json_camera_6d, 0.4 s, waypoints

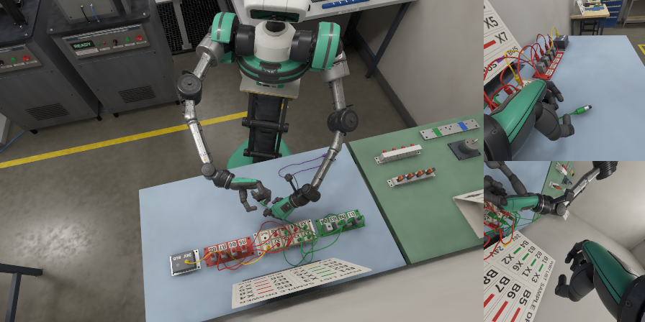R 69 162 885, 47 84 -27, 88 -43 20, 15, tips 17 26 107, 17 68 108, 6 43 74, -10 40 66, -21 39 59. L 124 204 1163, -33 11 94, 69 -65 32, 17, tips 17 -24 106, 17 -70 108, 6 -43 74, -10 -40 66, -21 -39 59. Base. Camera 2021, -3 -47 -88
{"right": {"position": [0.069, 0.162, 0.885], "rotation": [-0.051, 0.333, 0.941, 0.881, -0.429, 0.200], "gripper": 0.015, "thumb": [0.017, 0.026, 0.107], "index": [0.017, 0.068, 0.108], "middle": [0.006, 0.043, 0.074], "ring": [-0.010, 0.040, 0.066], "little": [-0.021, 0.039, 0.059]}, "left": {"position": [0.124, 0.204, 1.163], "rotation": [-0.644, -0.752, -0.140, 0.688, -0.650, 0.322], "gripper": 0.017, "thumb": [0.017, -0.024, 0.106], "index": [0.017, -0.070, 0.108], "middle": [0.006, -0.043, 0.074], "ring": [-0.010, -0.040, 0.066], "little": [-0.021, -0.039, 0.059]}, "base": [0.000, 0.000, 0.000]}

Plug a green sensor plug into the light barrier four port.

{"right": {"position": [0.070, 0.161, 0.885], "rotation": [-0.051, 0.334, 0.941, 0.881, -0.429, 0.200], "gripper": 0.015, "thumb": [0.017, 0.026, 0.107], "index": [0.017, 0.068, 0.108], "middle": [0.006, 0.043, 0.074], "ring": [-0.010, 0.040, 0.066], "little": [-0.021, 0.039, 0.059]}, "left": {"position": [0.097, 0.202, 1.217], "rotation": [-0.663, -0.734, -0.147, 0.665, -0.668, 0.334], "gripper": 0.017, "thumb": [0.017, -0.024, 0.106], "index": [0.017, -0.070, 0.108], "middle": [0.007, -0.043, 0.074], "ring": [-0.010, -0.041, 0.065], "little": [-0.021, -0.039, 0.059]}, "base": [0.000, 0.000, 0.000]}
